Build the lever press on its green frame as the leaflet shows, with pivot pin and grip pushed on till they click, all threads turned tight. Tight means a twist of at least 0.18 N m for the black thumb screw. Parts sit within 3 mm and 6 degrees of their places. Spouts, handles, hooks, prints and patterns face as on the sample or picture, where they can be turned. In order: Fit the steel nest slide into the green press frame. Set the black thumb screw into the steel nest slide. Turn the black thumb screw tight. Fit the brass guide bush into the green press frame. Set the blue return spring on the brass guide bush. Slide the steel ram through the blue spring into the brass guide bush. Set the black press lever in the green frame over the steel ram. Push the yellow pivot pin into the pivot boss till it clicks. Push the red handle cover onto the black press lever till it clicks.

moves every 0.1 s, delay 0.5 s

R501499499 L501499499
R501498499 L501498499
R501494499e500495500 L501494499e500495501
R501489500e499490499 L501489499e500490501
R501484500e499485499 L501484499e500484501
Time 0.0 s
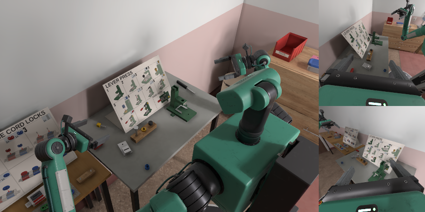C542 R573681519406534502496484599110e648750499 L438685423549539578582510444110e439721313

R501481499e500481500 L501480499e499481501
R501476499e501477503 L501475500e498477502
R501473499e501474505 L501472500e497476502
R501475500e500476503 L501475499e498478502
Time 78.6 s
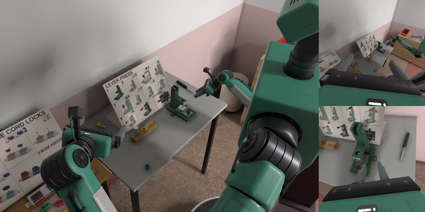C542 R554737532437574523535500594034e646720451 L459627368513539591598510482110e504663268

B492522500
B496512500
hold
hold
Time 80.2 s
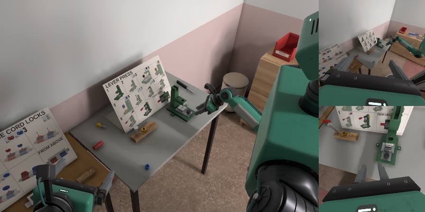C542 R551738504437574523535500594034e643720422 L456627339513539591598510481110e501663239

R445507490500479499500
R441507489500477500500e466500543
R441508489500476500500
R441508489500475499500
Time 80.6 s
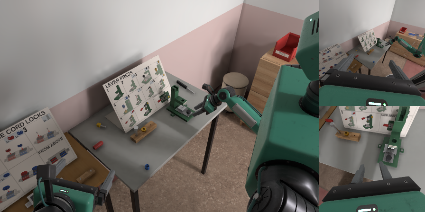C542 R547738503436574520530500596045e642720424 L456627339513539591598510481110e501663239

R441507488500476499500
R442507488500476500500
R445506489500477500500
R451505491500480500500
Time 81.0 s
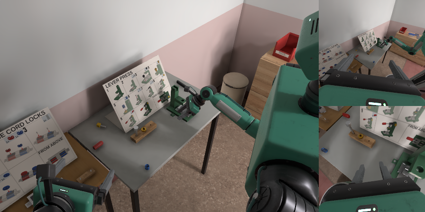C542 R520742498434575497495500600045e627721443 L456627339513539591598510481110e501663239

R466503494500486500500
R481502495500491500500
R492500498
hold
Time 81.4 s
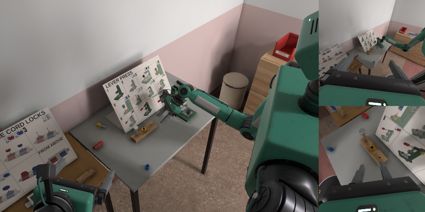C542 R495746494441576475461500592045e605716457 L456627339513539591598510481110e501663239

hold
R501500500500500500500
hold
R499502499
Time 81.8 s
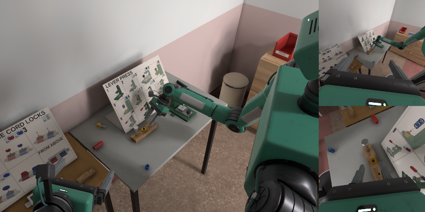C542 R485747492445577466448500585045e595713462 L456627339514539591598510481110e501663239

R498505499
R494511497
R491515496
R490516495
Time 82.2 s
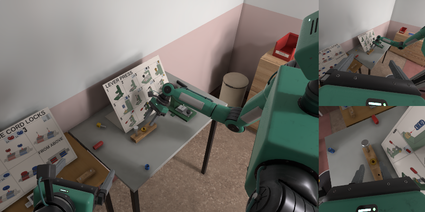C542 R484747492445577466448500585045e593712462 L456627339513539591598510481110e501663239

R492514496
R493512495
R494511496
R496508497
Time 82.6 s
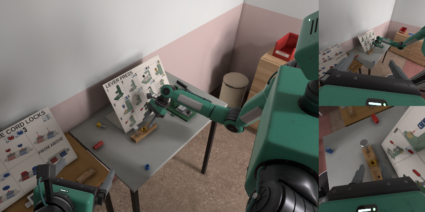C542 R481752491445577466448500585045e591712461 L456627339513539591598510481110e501663239

R498505498
hold
hold
hold
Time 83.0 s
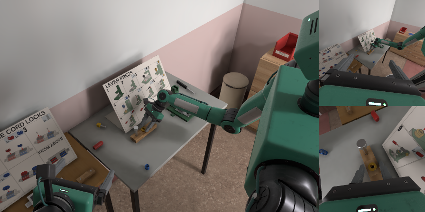C542 R478758489445577466448500585045e587712459 L456627339513539591598510481110e501663239

R501500500500500500472
hold
hold
hold
hold
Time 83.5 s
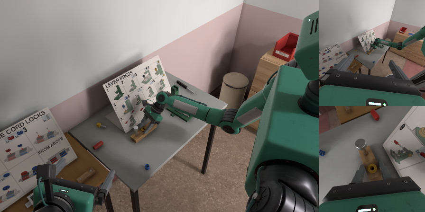C542 R477759489445577467448500585045e587712459 L456627339513539591598510481110e501663239

hold
R501497500
R501493500
R501484501
R503477501
R510472503500503500500
R521472507500506500500
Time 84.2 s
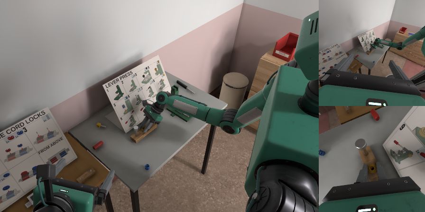C542 R477759488445577467448500585027e587712459 L456627339513539591598510481110e501663239

R536472512500510501500
R548472516500513501500
R557472518500516500500e550509495
R559473521500517500500
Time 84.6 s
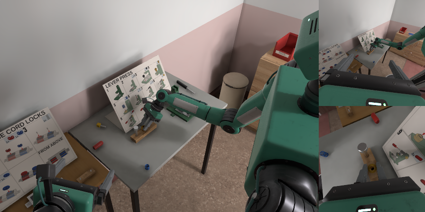C542 R477752489445577467448500585027e589712460 L456627339514539591598510481110e501663239

R557477525499518500500
R553481532499519500500
R546487543500520500500
R539494553500520500500
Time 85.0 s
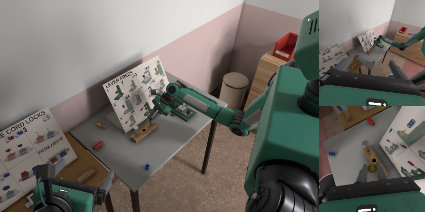C542 R490742493441577475460499592027e601716458 L456627339514539591598510481110e501663239

R535500558500521500500
R532503557500520500500e506497507
R524507544500515500500
R516510529501510500500
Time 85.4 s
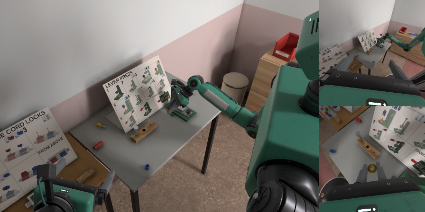C542 R516731505436577493488500599027e622718454 L456627339513539591598510481110e501663239

R508511514501506500500
R504508504
R501504500
hold
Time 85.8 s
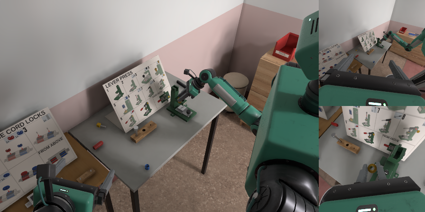C542 R530731527436576510516500599027e625717456 L456627339513539591598510481110e501663239

hold
hold
hold
R500499501
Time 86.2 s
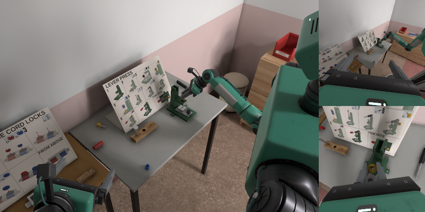C542 R533735533437576515523500597027e625717455 L456627339513539591598510481110e501663239

R499502502
R499505502
R500507501
R501508500
R501509500
R501510500
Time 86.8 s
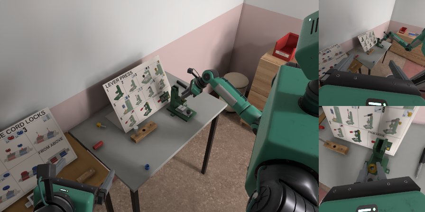C542 R533735533437576515523500597027e625717456 L456627339513539591598510481110e501663239

R501508500
R501504500
R501501500
hold
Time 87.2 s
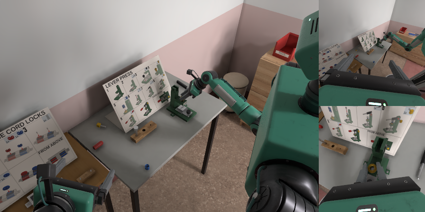C542 R533738534437576515523500597027e625717455 L456627339513539591598510481110e501663239

hold
R501501500499500500510
hold
R501501499
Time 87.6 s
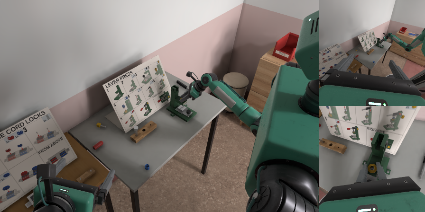C542 R533742534437576515523500597027e624718454 L456627339513539591598510481110e501663239

hold
R502499499
R505497499
R508491497500499500500
R512483493
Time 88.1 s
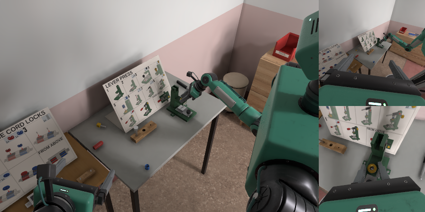C542 R533742534437576515523500597037e624717454 L456627339513539591598510481110e501663239

R508480483500496500503
R497481470500491500500e509499498
R484485456500486500500e504500498
R475488446500483500500e498502496
R469489440500481500500e492503496
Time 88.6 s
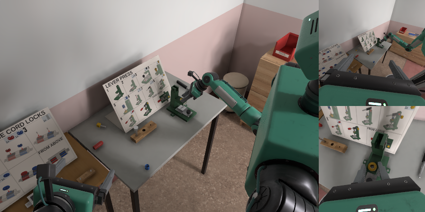C542 R535738532437576514523500597037e627717454 L456627340513539591598510481110e501663239

R468489439499481500500e488502497
R469491438499481500500e486502497
R470495439499481501500
R471502441500481501500
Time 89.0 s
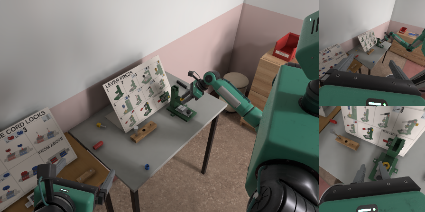C542 R530732515436577503505500600040e629718452 L456627339513539591598510481110e501663239

R471512442500481500500
R472521443499482500500
R473525444499482500500
R474527445500483500500
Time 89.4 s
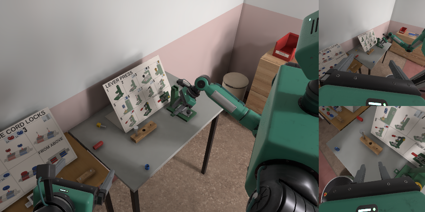C542 R518729493437577488481500598040e625718451 L456627339514539591598510481110e501663239

R474528445500483501500
R475527447500483501500
R476525450500484500500e475500494
R481520461500487500500
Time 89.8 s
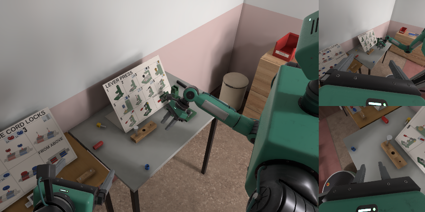C542 R503736466444577470453500588040e616720446 L456627339513539591598510481110e501663239

R489513474499492500500
R495506487499496500500
R499501496
hold
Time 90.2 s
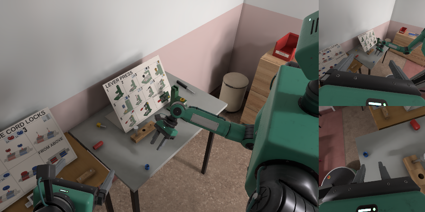C542 R492748443452577457433500574040e606721442 L456627339513539591598510481110e501663239

hold
hold
R500502499
R500506497
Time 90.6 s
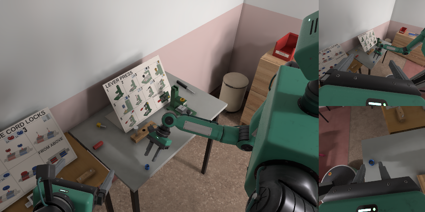C542 R488752436456577453427500569040e602721441 L456627339514539591598510481110e501663239

R498511495
R497515493
R495515492
R496514493
R496512494
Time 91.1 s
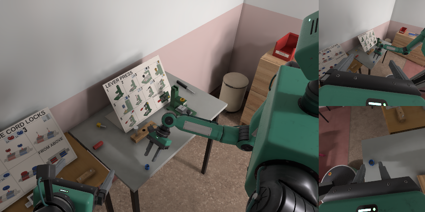C542 R488752436456577453427500569040e602721441 L456627339513539591598510481110e501663239

R496511494
R497508496
R498504498
R500501499
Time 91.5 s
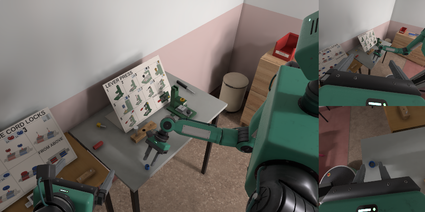C542 R486759432456577453427501569040e600721438 L456627339513539591598510481110e501663239

hold
hold
R501499501500500501472
hold
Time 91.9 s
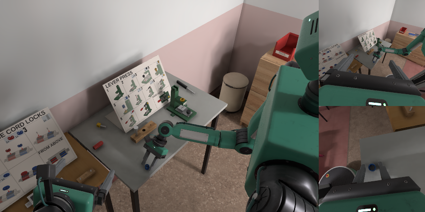C542 R484764430456577453427501569040e599721436 L456627339513539591598510481110e501663239

hold
hold
hold
hold
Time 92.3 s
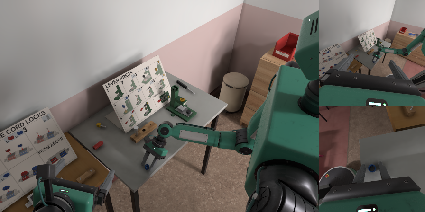C542 R484764430456577453427500569037e599721436 L456627339513539591598510481110e501663239

R502496500
R502492502
R504485508500502500500
R508480516500504500500
R515479531500509500500
R521481544500513500500
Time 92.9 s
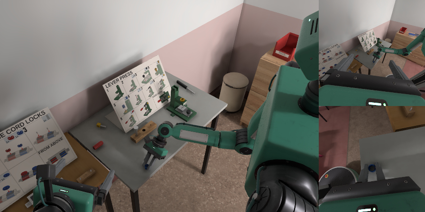C542 R484764430456576453427500569021e599721436 L456627339513539591598510481110e501663239

R525483554500516500500
R526484558500517500500
R527484559500517500500e523498514
R527484558500517500500
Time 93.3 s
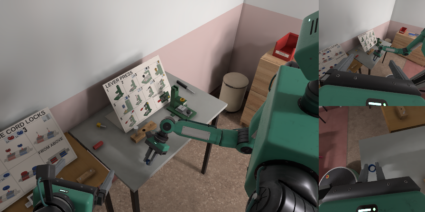C542 R487756437453577456432500574021e603721438 L456627339514539591598510481110e501663239

R527485559500517500500
R527485559500517500500
R528484559500517500500
R528484559501517500500
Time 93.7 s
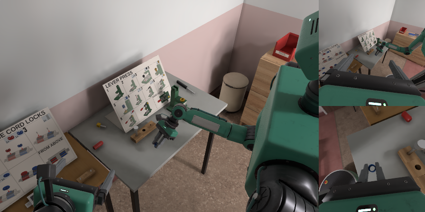C542 R497749460444577469451500587021e613721442 L456627339513539591598510481110e501663239

R528484560501517500500e511495514
R528485559500517500500e509495515
R529485559500517500500e506495515
R528485559500517500500e503495515
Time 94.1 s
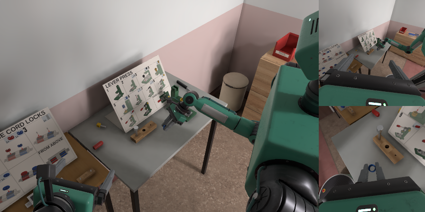C542 R508744482438576481471501596021e619720446 L456627339513539591598510481110e501663239

R527486557500516500500e501494515
R526489552500515500500e500495514
R520497539501512500500e500497509
R513504525501508500500
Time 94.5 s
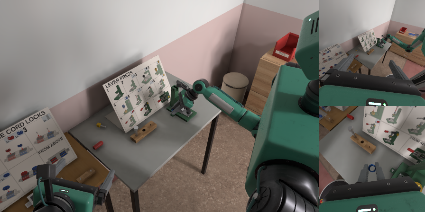C542 R521736509436576499499500600021e625718452 L456627339513539591598510481110e501663239

R507507512
R503506504
hold
hold
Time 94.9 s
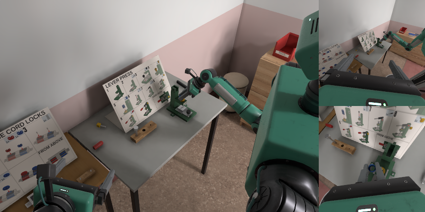C542 R531732531437576512520501598021e626716458 L456627340513539591598510481110e501663239

hold
hold
R501501499
R500502499
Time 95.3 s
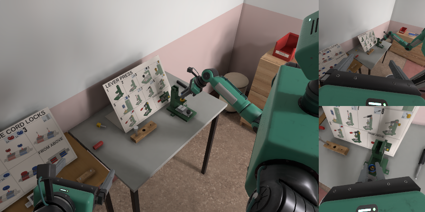C542 R533735534437576515523500597021e626716458 L456627339513539591598510481110e501663239

R500504499
R500506499
R501507499
R501505500
hold
R501501500500501500500
